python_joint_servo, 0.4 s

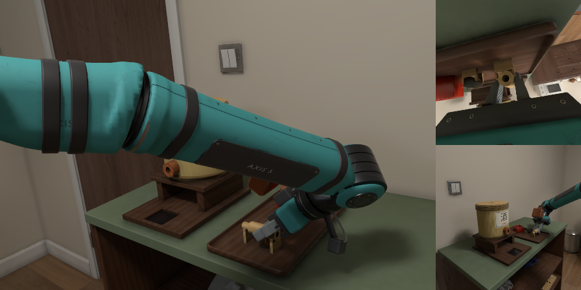R joints 47 6 109 44 91 -126, 554 -298 41, 28 71 -64, -93 37 0, 24. Camera -93 -423 412, 92 29 -27, 28 -96 -9
arm.servo_j([0.815, 0.113, 1.908, 0.766, 1.582, -2.193])
arm.gripper.move(0.024)

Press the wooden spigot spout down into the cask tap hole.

arm.servo_j([0.809, 0.076, 1.898, 0.791, 1.579, -2.121])
arm.gripper.move(0.000)
